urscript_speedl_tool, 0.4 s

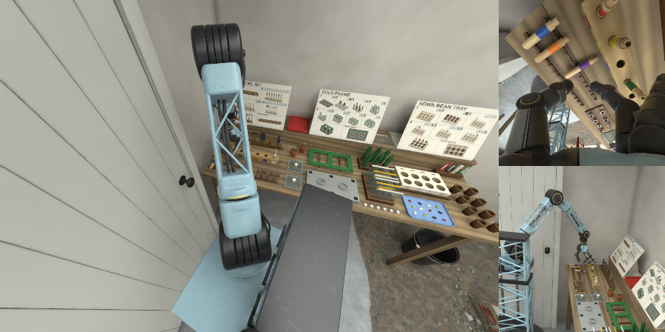R -115 742 787, 2 100 -1, 76 -1 65, 30, tips 0 -28 176, 30 125 157, 0 26 178, -30 124 157. Base. Head -63 49. Camera 872, 0 75 66, 100 0 0

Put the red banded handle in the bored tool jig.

speedl(in_tool([0.000, 0.001, 0.037, -0.01, -0.01, 1.65]), a=5)
rq_move(205)
set_thumb([0.000, 0.000, 0.000])
set_index([0.000, 0.000, 0.000])
set_middle([0.000, 0.000, 0.000])
set_ring([0.000, 0.002, -0.002])
set_base([0.000, 0.000, 0.000])
set_head([0.00, 0.00])
